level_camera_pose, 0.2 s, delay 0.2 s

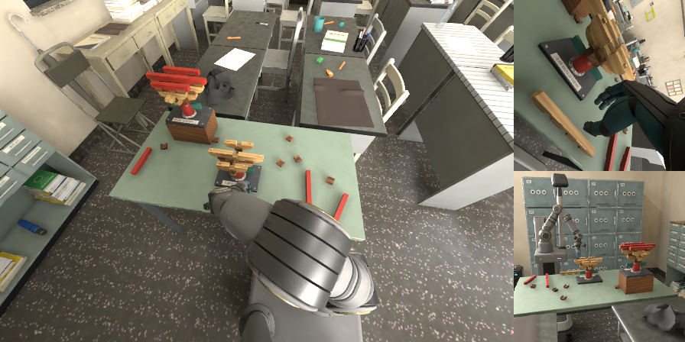R -40 632 296, 23 97 -4, 18 0 98, 36, tips 13 15 104, 18 64 105, 4 64 106. Base. Head 10 57. Camera 763, 0 84 55, 100 0 0
R490658324523597496518500598036t500500500i500500500m500500500 B500500500 E500500

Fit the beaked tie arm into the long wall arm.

R492675323524597496518500598036
